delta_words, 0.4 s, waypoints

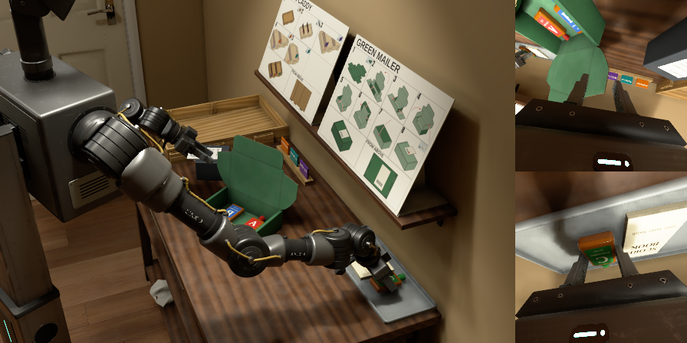R 348 1161 1222, 49 85 19, -37 0 93, 49. L -159 1022 1641, 77 64 3, -12 11 99, 45. Base. Camera 1969, 0 55 84, 100 0 0

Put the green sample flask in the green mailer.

R left 91 up 43 near 24 ccw 1 close 10 L right 0 B500500500
